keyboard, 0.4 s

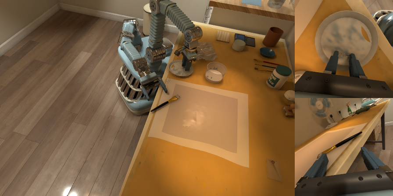R 95 823 745, 43 16 -89, -89 22 -39, 94. L 276 812 969, 2 100 2, -33 -1 95, 32. Camera 1580, 4 75 66, 100 -5 0

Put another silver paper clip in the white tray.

R> f1 L> a1 r1 z9
